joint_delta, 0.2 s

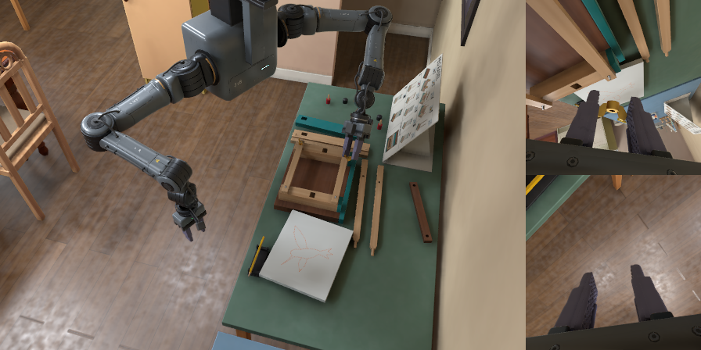R joints 103 94 -111 115 -79 -4 -71, 334 -501 172, 5 3 -100, 2 -100 -3, 42. L joints 84 56 -99 117 -37 -5 47, 490 108 205, 30 -60 -74, 93 0 37, 34. Torso joints 422. Base. Camera 1145 -923 1464, -49 44 -75, 69 72 -2

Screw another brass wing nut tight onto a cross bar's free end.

R501501501500499501500500 L494434507474491461679466 B500500500
